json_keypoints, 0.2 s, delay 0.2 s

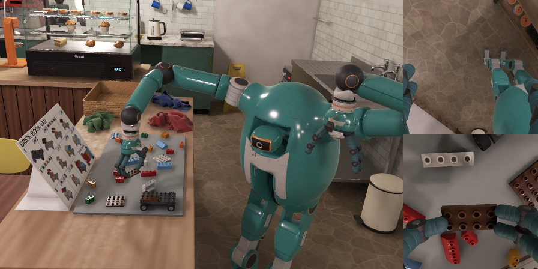R 491 -367 83, 0 1 -100, 98 18 1, 50, tips 0 -34 132, 12 34 134, -12 33 134. L 285 319 340, 0 0 -100, 0 -100 0, 126, tips 0 75 145, 12 -74 147, -12 -74 147. Base. Camera 1262 703 807, -68 -62 -39, -69 72 5
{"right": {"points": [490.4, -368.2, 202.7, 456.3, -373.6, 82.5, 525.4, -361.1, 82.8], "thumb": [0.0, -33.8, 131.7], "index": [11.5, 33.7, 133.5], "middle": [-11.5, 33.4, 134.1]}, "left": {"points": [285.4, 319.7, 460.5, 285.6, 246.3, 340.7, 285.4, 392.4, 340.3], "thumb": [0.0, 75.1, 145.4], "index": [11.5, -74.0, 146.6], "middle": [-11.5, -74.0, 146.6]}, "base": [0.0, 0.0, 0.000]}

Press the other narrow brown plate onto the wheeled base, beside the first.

{"right": {"points": [495.6, -290.6, 199.6, 471.9, -275.4, 79.7, 519.6, -303.4, 79.5], "thumb": [0.0, -28.9, 130.5], "index": [11.5, 30.2, 132.7], "middle": [-11.5, 30.3, 133.6]}, "left": {"points": [286.0, 319.7, 460.1, 286.0, 246.3, 340.3, 285.8, 392.4, 339.9]}}
